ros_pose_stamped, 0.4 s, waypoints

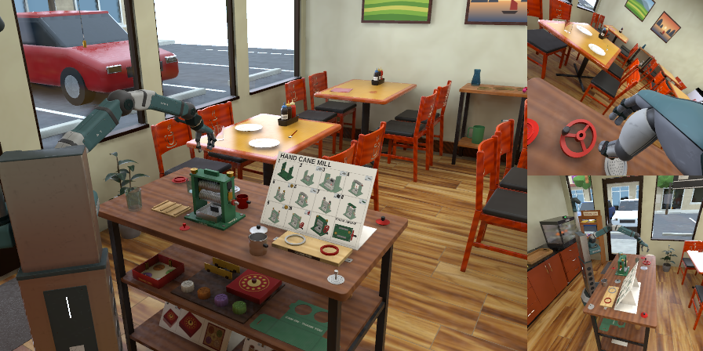R 569 -550 195, 7 6 -100, 56 -83 -1, 42, tips 15 19 124, 23 76 126, 6 75 125. Base. Camera -1578 -345 878, 91 -21 -36, -23 -97 -2
pose: {position: {x: 0.5695, y: -0.5499, z: 0.1949}, orientation: {x: -0.955, y: -0.292, z: -0.044, w: 0.018}}
gripper: {position: 0.0418}
thumb: {thumb_x: 0.0150, thumb_y: 0.0188, thumb_z: 0.1239}
index: {index_x: 0.0235, index_y: 0.0757, index_z: 0.1255}
middle: {middle_x: 0.0064, middle_y: 0.0755, middle_z: 0.1254}
base: {forward: 0.0000, left: 0.0000, turn_left: 0.000}

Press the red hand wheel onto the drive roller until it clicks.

pose: {position: {x: 0.5890, y: -0.5663, z: 0.0852}, orientation: {x: -0.954, y: -0.297, z: -0.044, w: 0.011}}
thumb: {thumb_x: 0.0151, thumb_y: 0.0185, thumb_z: 0.1239}
base: {forward: -0.0001, left: 0.0000, turn_left: -0.001}
